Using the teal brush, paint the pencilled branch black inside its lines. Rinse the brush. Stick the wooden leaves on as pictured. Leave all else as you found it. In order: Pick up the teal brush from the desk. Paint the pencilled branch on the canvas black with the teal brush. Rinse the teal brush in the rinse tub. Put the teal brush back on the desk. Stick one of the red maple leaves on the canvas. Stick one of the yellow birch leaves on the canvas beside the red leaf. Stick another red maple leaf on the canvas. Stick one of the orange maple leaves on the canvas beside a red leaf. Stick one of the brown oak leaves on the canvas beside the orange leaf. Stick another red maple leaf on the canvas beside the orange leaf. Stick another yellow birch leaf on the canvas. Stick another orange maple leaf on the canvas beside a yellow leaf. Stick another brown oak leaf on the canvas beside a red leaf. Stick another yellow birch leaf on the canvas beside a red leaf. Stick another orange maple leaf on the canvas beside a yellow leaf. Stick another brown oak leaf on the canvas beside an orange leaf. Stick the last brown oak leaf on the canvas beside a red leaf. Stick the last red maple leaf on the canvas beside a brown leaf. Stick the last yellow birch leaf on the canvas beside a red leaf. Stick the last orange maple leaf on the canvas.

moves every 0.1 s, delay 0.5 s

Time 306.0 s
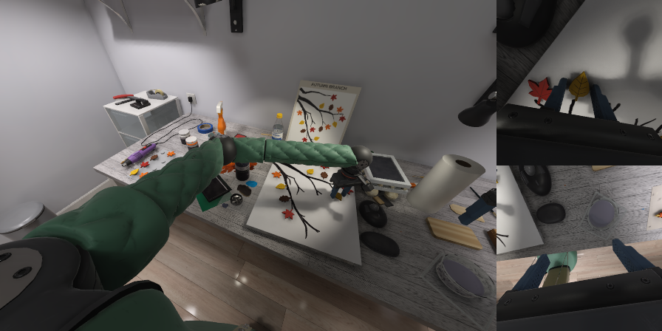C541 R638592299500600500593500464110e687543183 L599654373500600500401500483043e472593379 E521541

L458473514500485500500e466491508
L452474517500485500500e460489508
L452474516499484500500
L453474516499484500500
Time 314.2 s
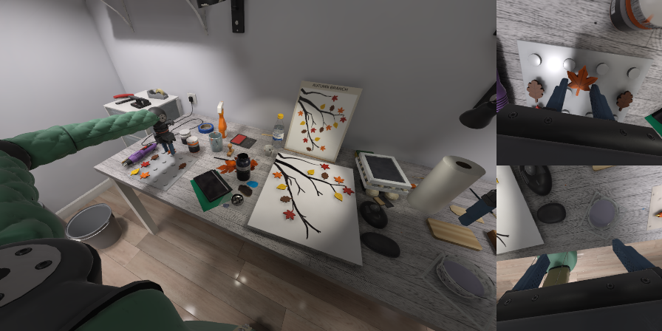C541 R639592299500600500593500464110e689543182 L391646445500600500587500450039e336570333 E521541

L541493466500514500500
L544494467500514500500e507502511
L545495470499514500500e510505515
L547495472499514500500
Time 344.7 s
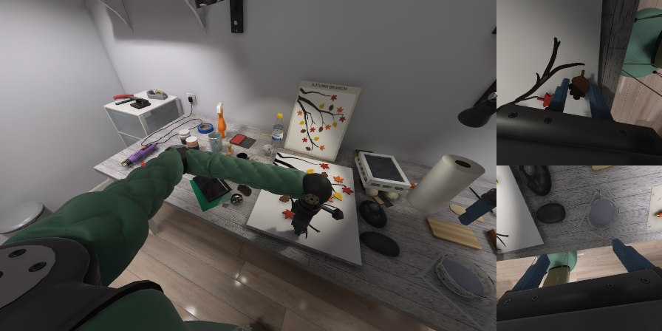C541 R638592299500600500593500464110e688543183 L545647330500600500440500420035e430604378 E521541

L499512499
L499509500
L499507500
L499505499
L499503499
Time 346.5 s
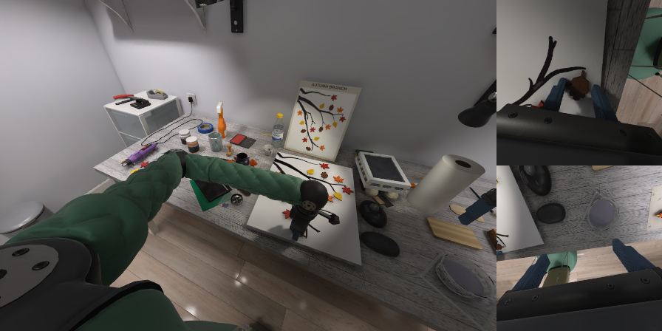C541 R638592299500600500593500464110e688543183 L545654330500600500441500420045e428608377 E521541

L456487521500489500500
L452491524500489500500
L451491524500488500500e443484489
L452492524500488500500
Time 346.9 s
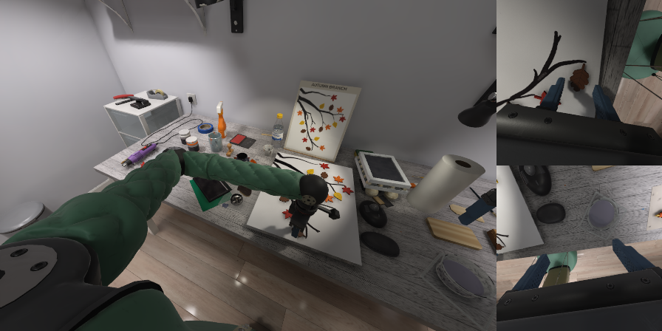C541 R638592299500600500593500464110e688543183 L543647331500600500445500417050e427606377 E521541

L452492525500488500500
L452493524500488500500
L450494524500488500500
L451496523500488500500
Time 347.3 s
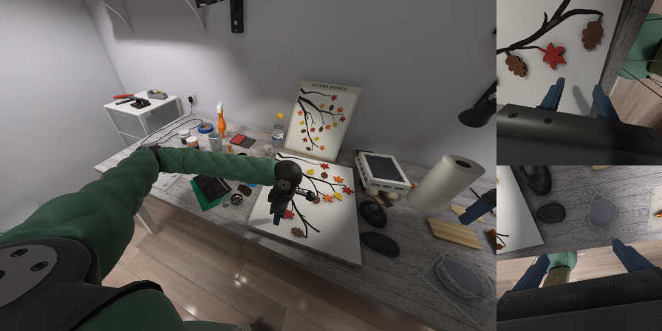C541 R638592299500600500593500464110e688543183 L525642341500600500460500408050e407601375 E521541

L451496524500487501500
L451496525500487501500
L451497525500487500500e459477472
L451498524500488500500
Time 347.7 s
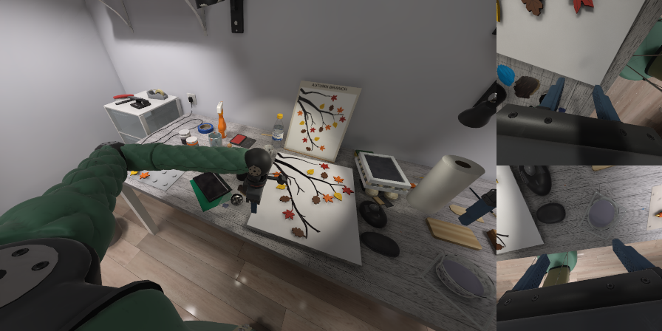C541 R639592299500600500593500464110e688543183 L504639352501600500478500402050e381593367 E521541

L450497525501487500500
L451498524501487500500
L452499524500487500500
L452499524500487500500
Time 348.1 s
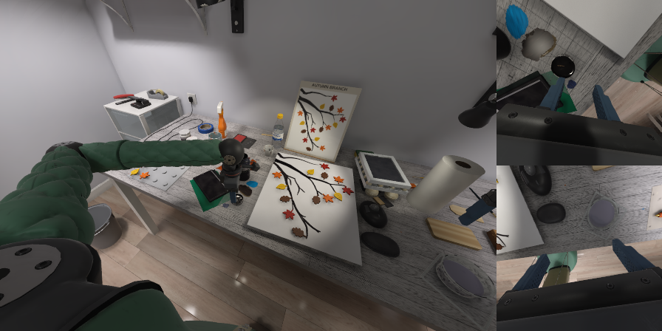C541 R639592299500600500593500464110e689543183 L483638363500600500497500400050e359585355 E521541

L452499524500487500500
L451499524500487500500
L451499524500487501500
L452500523500487501500
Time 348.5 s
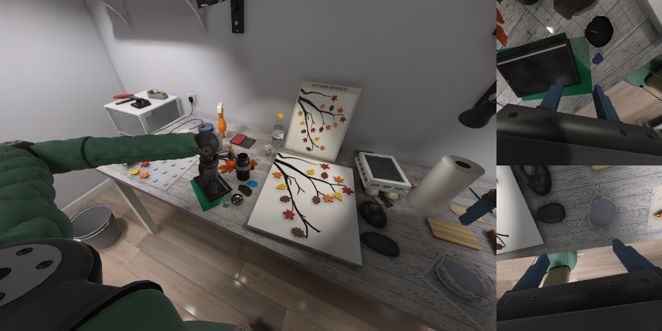C541 R639592299500600500593500464110e689543183 L461638374500600500517500401050e342575341 E521541

L452500524501487500500
L451500525501487500500
L452501524500487500500
L452501524500487500500
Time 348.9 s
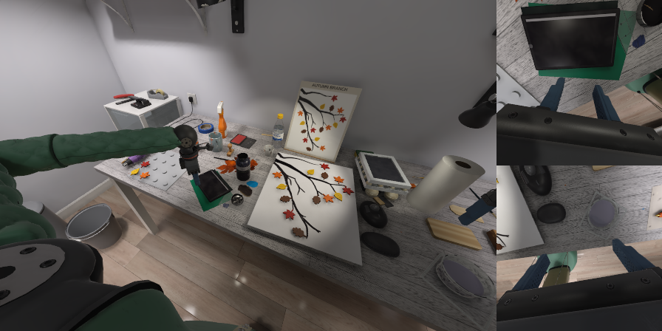C541 R639592299500600500593500464110e689543183 L440638385500600500536500407050e331567327 E521541

L452501524500487500500
L451502524501487501500
L451503524501487501500
L452503523500487500500
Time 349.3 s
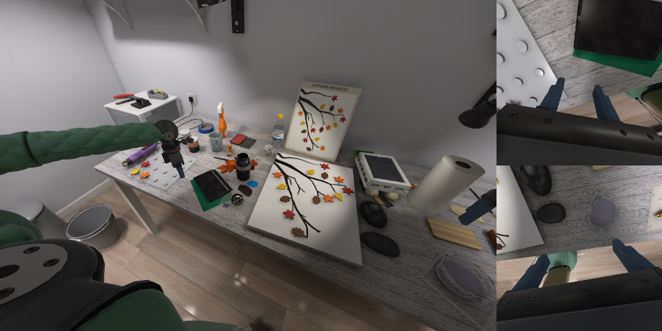C541 R639592299500600500593500464110e689543183 L419638397500600500554500416050e324561317 E521541

L453504523500487500500
L453504523501487501500
L452505524501486501500
L454505523500487500500
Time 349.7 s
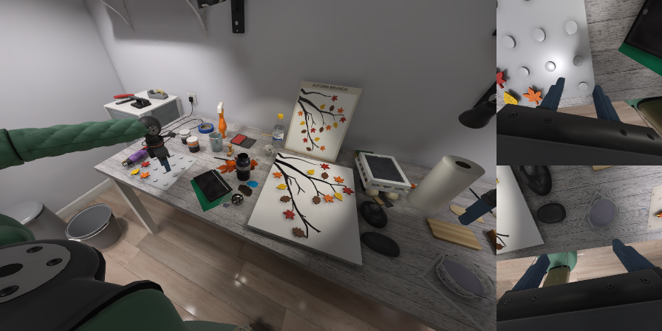C541 R639592299500600500593500464110e689543183 L398640408500600500570500428050e321557311 E521541

L455505522500488500500
L463503518501490501500
L475501513501493501500
L488499506501496501500
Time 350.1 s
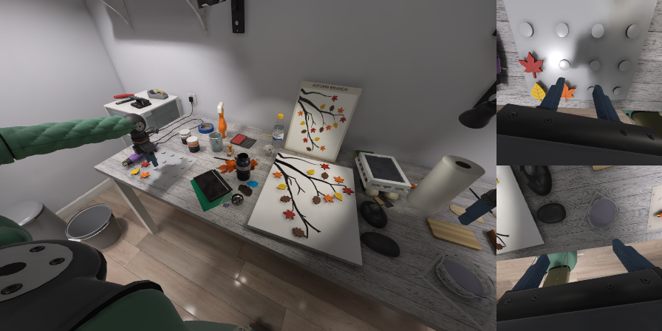C541 R639592299500600500593500464110e689543183 L376642419500600500583500444050e321556309 E521541

hold
hold
L500498498500500500500
hold
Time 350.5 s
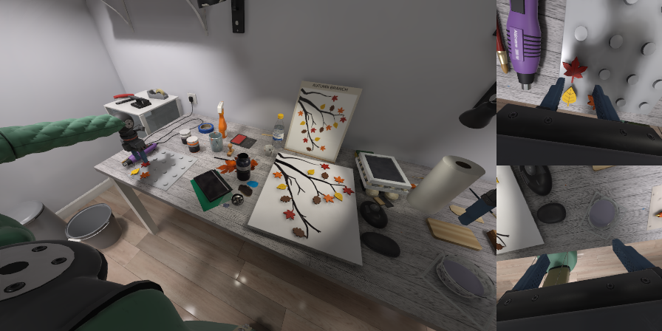C541 R639592299500600500593500464110e690543183 L359645428500600500591500459050e322557311 E521541

L501502499
L502509499
L501514499
L501515499
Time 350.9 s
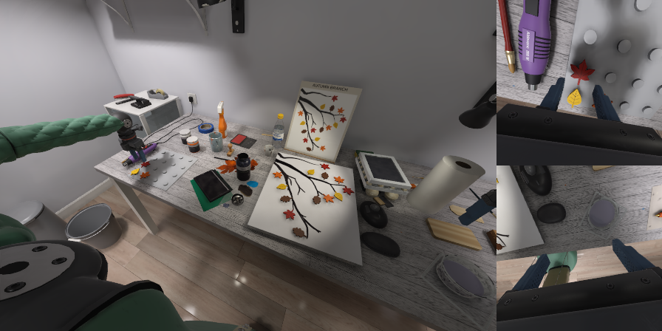C541 R640592299500600500593500464110e689543183 L357645429500600500592500461050e322558311 E521541

L501513499
L501510499
L501507499
hold
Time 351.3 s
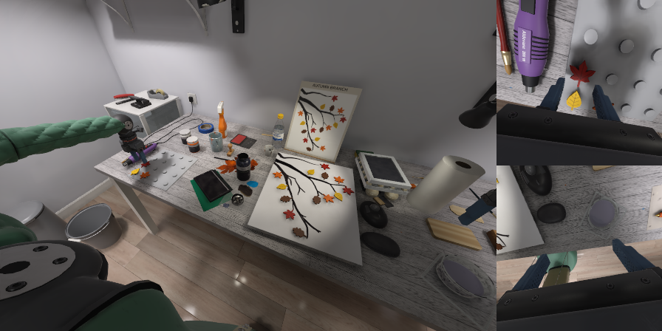C541 R639592299500600500593500464110e689543183 L357648429500600500592500461050e322558312 E521541

hold
L500498499500500500460
L500498499500500500460
L500498499500500500460
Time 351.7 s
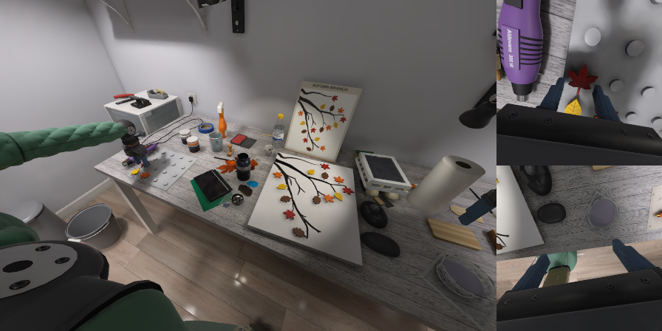C541 R639592299500600500593500464110e689543183 L357655429500600500592500461050e323560313 E521541

L500498499500500500490
L500498499500500500490
L501498499500500500490
hold
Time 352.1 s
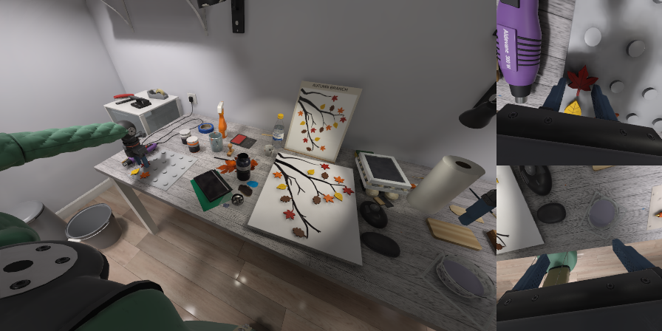C541 R639592299500600500593500464110e689543183 L357655429500600500592500461039e323561314 E521541

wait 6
L501498498
hold
hold
hold
L502485498501502500500
L507474497501506500500
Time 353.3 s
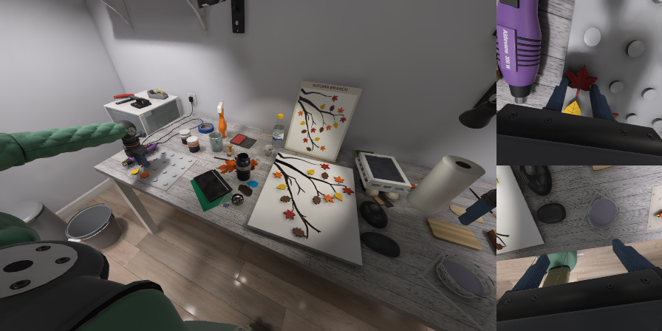C541 R639592299500600500593500464110e689543183 L357655429500600500592500461039e323561314 E521541

L524474492500511500500
L541481487499514500500
L550485486500516500500
L552487485500516500500
L553489484500516500500
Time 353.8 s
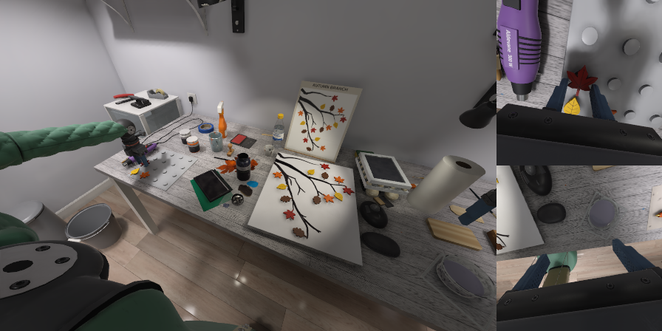C541 R639592299500600500593500464110e690543183 L358652428500600500591500459039e323560313 E521541

L552490484500516500500
L553491483500516499500
L553491482499516499500
L552493481500516500500
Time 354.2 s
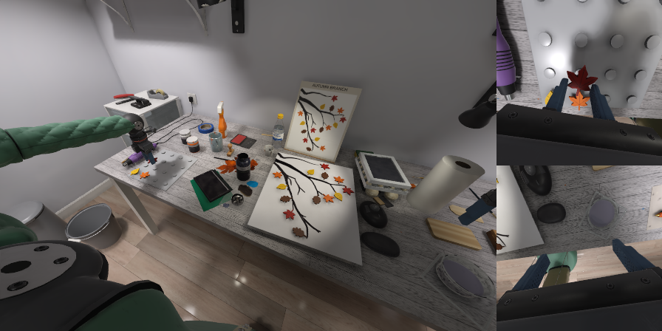C541 R640592299500600500593500464110e689543183 L373645425500600500582500443039e322559313 E521541

L551494481500516500500
L552495480500517500500e514512522
L550496481500517500500e515512523
L551496480500517499500e517518523
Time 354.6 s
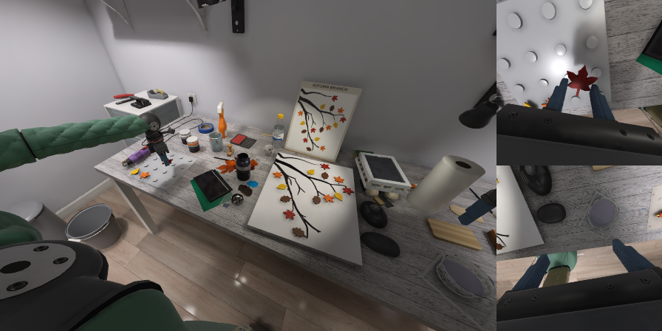C541 R639592299500600500593500464110e689543183 L398641417500600500563500422039e324561316 E521541

L550498479499516500500e518519524
L550498478500517500500
L552498479500518500500
L550498479500517500500
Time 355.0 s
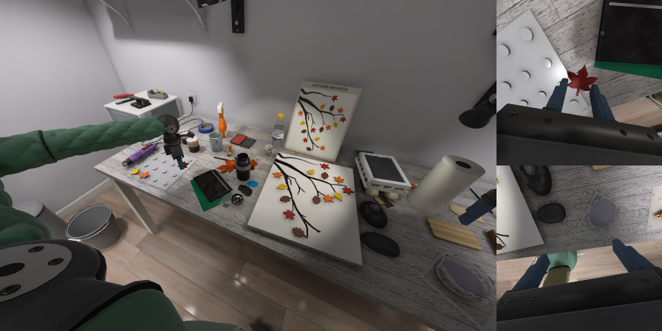C541 R639592299500600500593500464110e689543183 L418639409499600500545500411039e328566323 E521541

L549499479500517500500
L549499479500517499500
L550499479499517499500
L551499479500517500500
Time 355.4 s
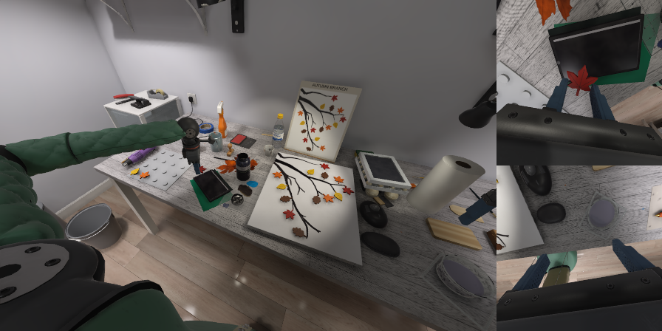C541 R639592299500600500593500464110e689543183 L443638399500600500516500401039e335572332 E521541

L549500480500517500500e539517530
L550500481500517499500
L551500483500517499500
L552502484500517500500
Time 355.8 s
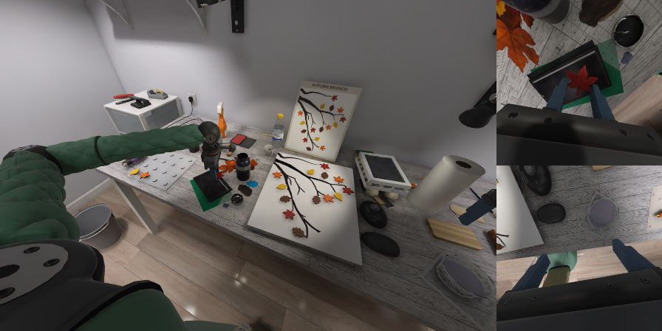C541 R639592299500600500593500464110e689543183 L466638390500600500490500401039e346581343 E521541

L551503486500517500500
L551503488500517499500
L552504488500518499500
L552504490500518500500e554509522
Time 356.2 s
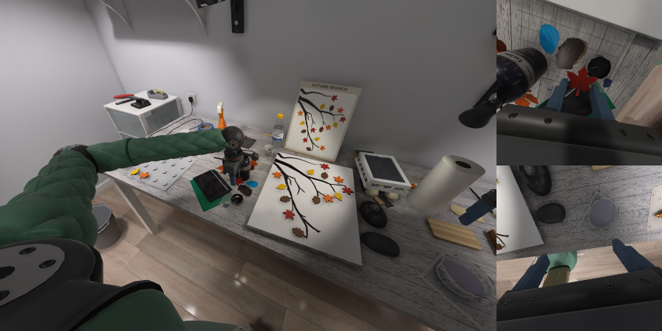C541 R639592299500600500593500464110e689543183 L488638382500600500464500407039e362589356 E521541

L553505491500518500500
L551505493500517499500
L551506494500517499500
L552506496501517500500
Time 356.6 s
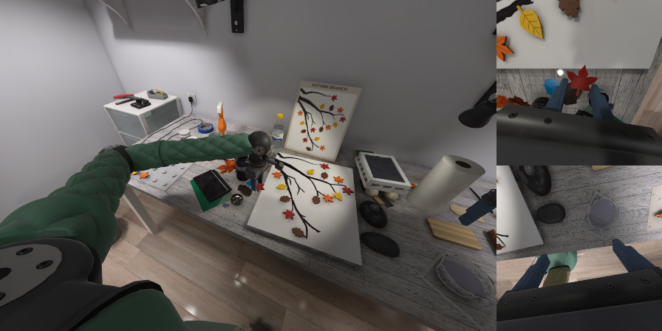C541 R639592299500600500593500464110e688543182 L508640376500600500443500418039e383597367 E521541

L549507498501516500500
L540506498500513499500
L529504499500509499500
L513501499501505499500
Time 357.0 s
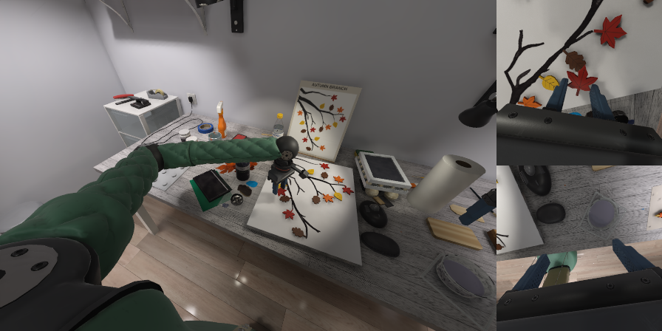C541 R639592299500600500593500464110e688543183 L535643372500600499421499439039e406600375 E521541

L502499499
hold
hold
hold
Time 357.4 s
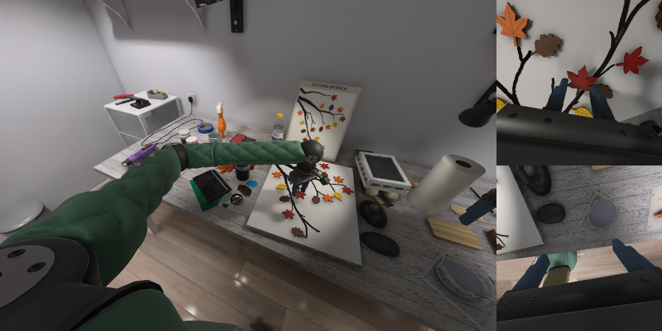C541 R638592298500600500593500464110e688543183 L554646371499600500409499458039e427602379 E521541

hold
L498499500
L498499501
hold
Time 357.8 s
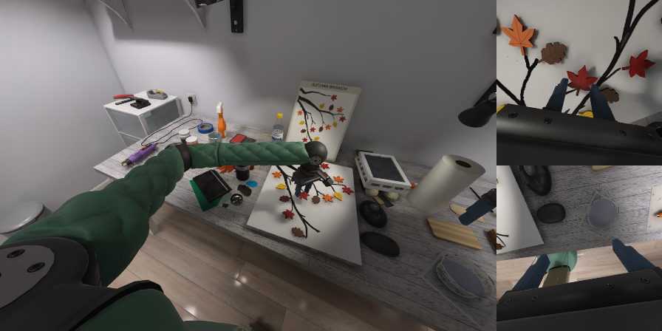C541 R638592298500600500593500464110e688543183 L557647371500600500408500460039e431602379 E521541

hold
hold
L498505500500499500500
L497511500
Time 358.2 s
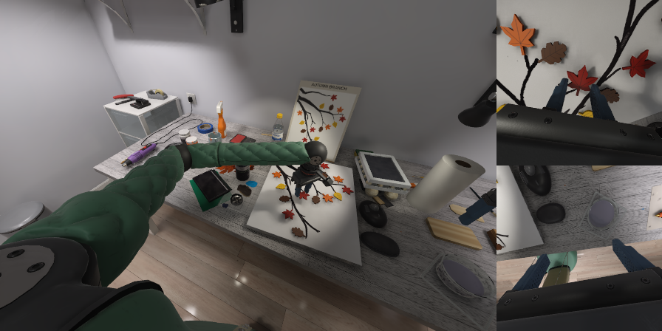C541 R638592298500600500593500464110e688543183 L556647371500600500408500460039e431602379 E521541

L498512500
L499509500
L499507499
L499506499
hold
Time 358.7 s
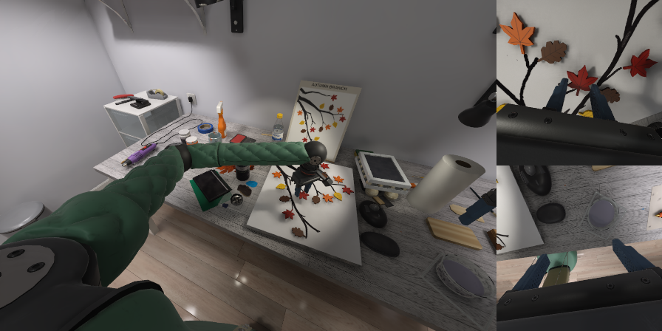C541 R638592298500600500593500464110e688543183 L556648372500600500409500459039e431603379 E521541

hold
hold
hold
L499500500499500500510
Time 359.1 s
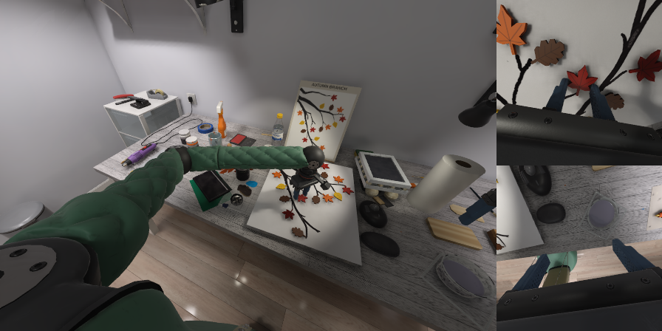C541 R638592298500600500593500464110e688543183 L556653372500600500409500459039e430605378 E521541

hold
hold
L499499499
L498497499
L498492499
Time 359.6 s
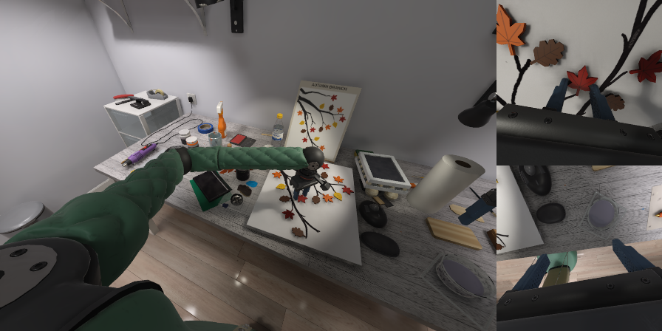C541 R638592299500600500593500464110e688543183 L556653372500600500409500459039e430605378 E521541

L498487499500499500495
L491481499500494500500
L481476499500489500500
L465480498500487500500e470492499
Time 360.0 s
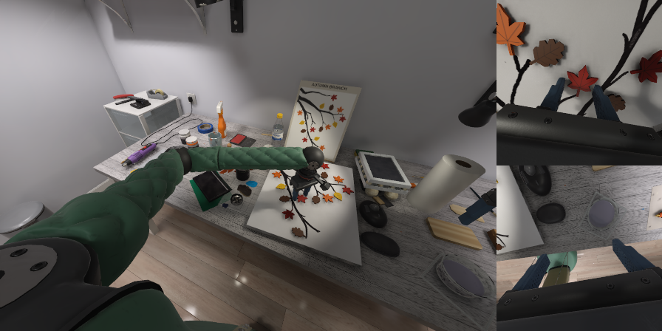C541 R638592299500600500593500464110e688543183 L556654372500600499409499459049e430605378 E521541

L451487497500486500500
L445489497500485500500
L445490497500484500500
L446491499500484500500
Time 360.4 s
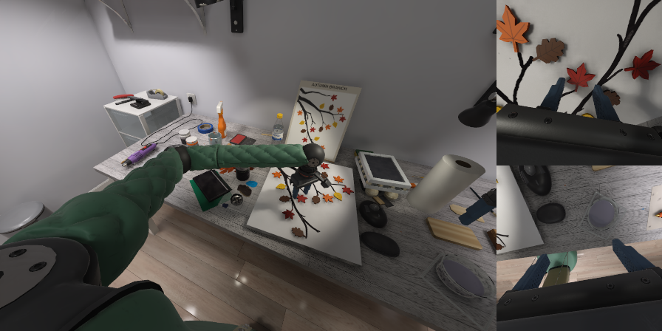C541 R638592298500600500593500464110e688543183 L555649372500600499410499456048e429603378 E521541

L447492502500485500500
L447494504500485500500
L446495506499484501500
L445495508499483501500
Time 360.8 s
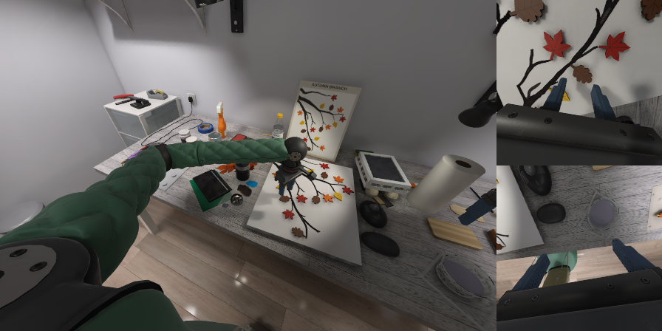C541 R638592298500600500593500464110e688543183 L536642371500600500422500438044e410600376 E521541

L445496510500483500500
L446497511500483500500e454482475
L446497512500483500500
L448497514500484500500
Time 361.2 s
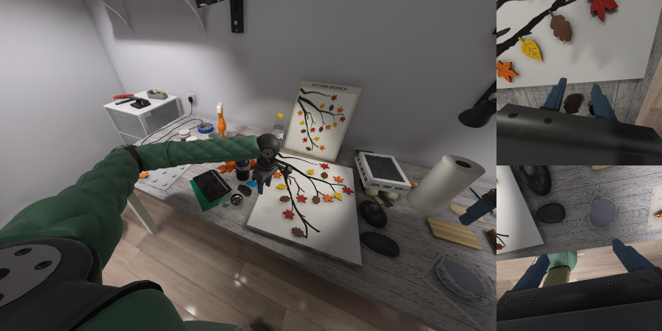C541 R639592299500600500593500464110e688543182 L513639372501600500439501421044e387597369 E521541

L448498515500484500500
L448499516500483500500
L448499516500483500500
L447499516500483501500
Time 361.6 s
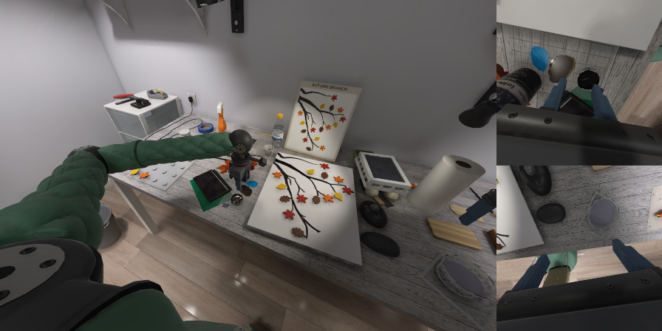C541 R639592299500600500593500464110e689543182 L490638376500600500461500408044e365591357 E521541

L449499516500484501500
L448499516500483500500
L449499516500483500500
L447499516500483500500
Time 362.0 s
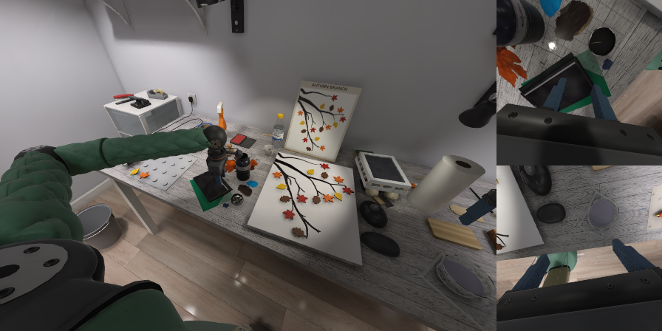C541 R639592299500600500593500464110e689543183 L467637383501600500486500401044e347582344 E521541

L448500515500484500500
L449500515501484500500
L449501515500483500500
L448501514500483501500
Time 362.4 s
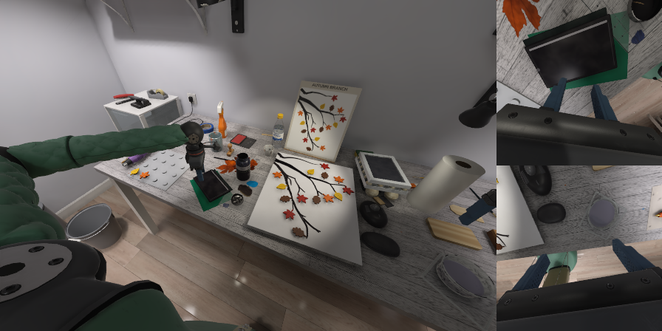C541 R639592299500600500593500464110e689543183 L445637391500600500512500401044e334573330 E521541

L448502514500483501500
L447502513501483500500
L449502512501483500500
L448503512500483500500
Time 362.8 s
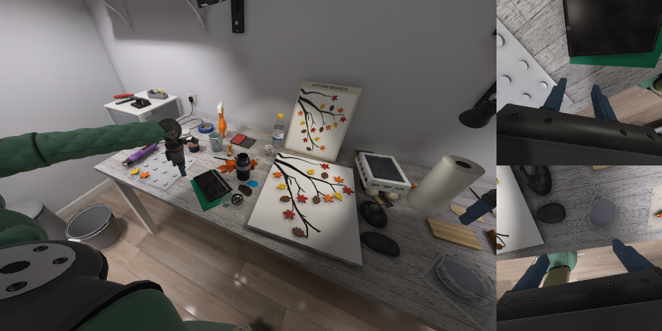C541 R639592299500600500593500464110e689543183 L425638397501600500533499406044e325563318 E521541

L448504512500484500500
L449504511500484501500
L447504511500483501500
L449505510501483500500
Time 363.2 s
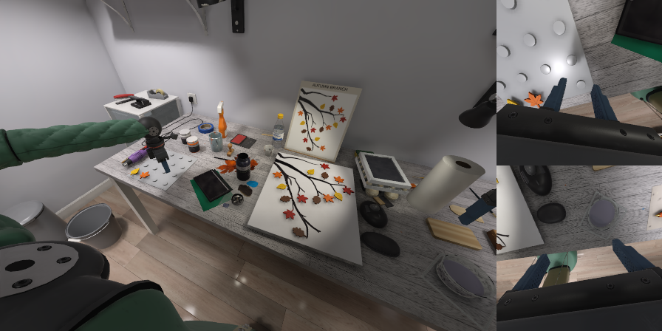C541 R639592299500600500593500464110e689543183 L402639404500600500557499418044e320556309 E521541

L451505509501484500500
L461503507500487501500
L472502505500491501500
L487500502
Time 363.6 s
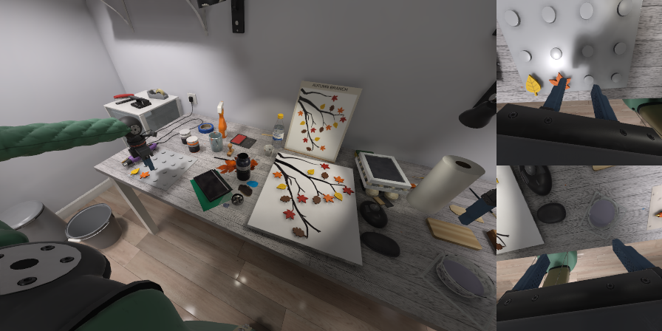C541 R639592299500600500593500464110e689543183 L376642411500600500578499437044e318550304 E521541

Le500506502
hold
L501498499500499500500
hold
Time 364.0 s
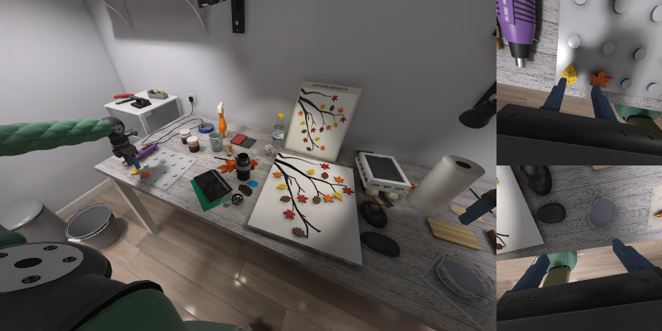C541 R639592299500600500593500464110e690543183 L355644415500600500590499457044e318548302 E521541

hold
hold
hold
L501497498
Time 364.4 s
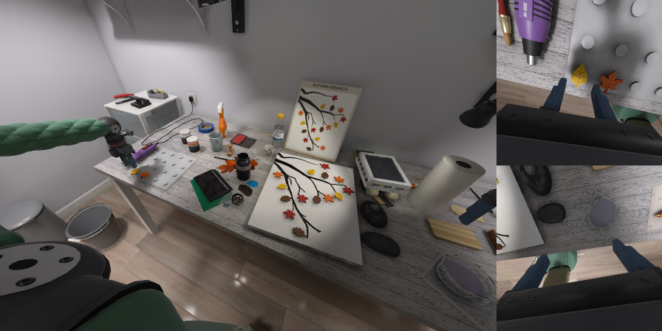C541 R640592299500600500593500464110e690543183 L352645416500600500592500460044e317548301 E521541

L502497498
hold
hold
hold
L500505499
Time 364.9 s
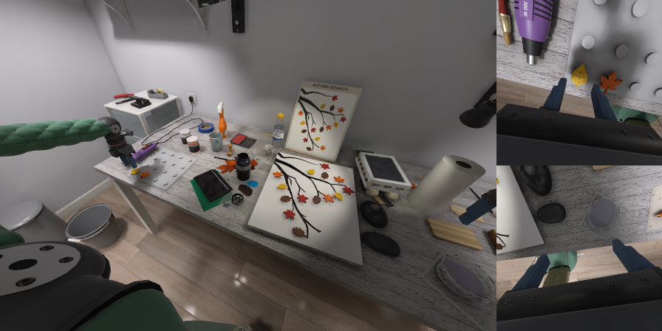C541 R640592299500600500593500464110e690543183 L352645416500600500592500461044e317549301 E521541

L500513499
L500516500
L500515500
L500511499
L500508498
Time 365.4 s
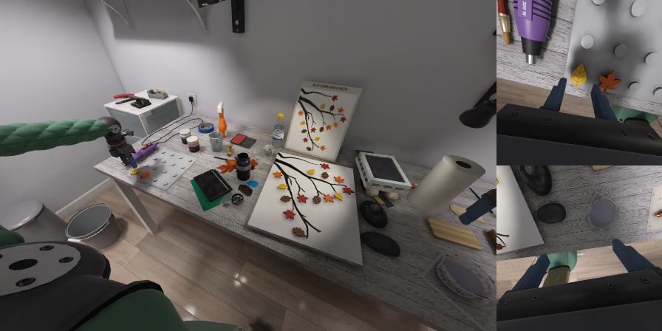C541 R640592299500600500593500464110e690543183 L352645416500600500592500461044e317548301 E521541

L501504499
L501500499
hold
L500498499500500500460
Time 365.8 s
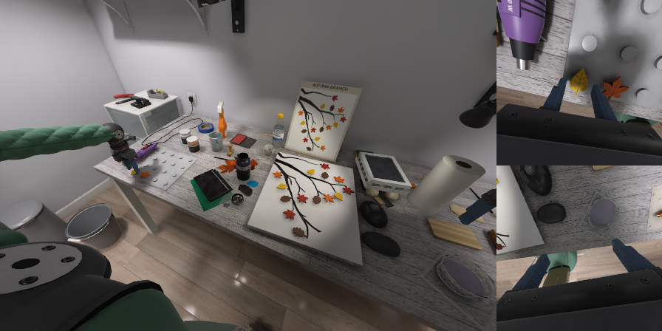C541 R640592299500600500593500464110e690543183 L352653416500600500592499461044e318551303 E521541

L500499499500500500460
L501499499501500500460
hold
hold
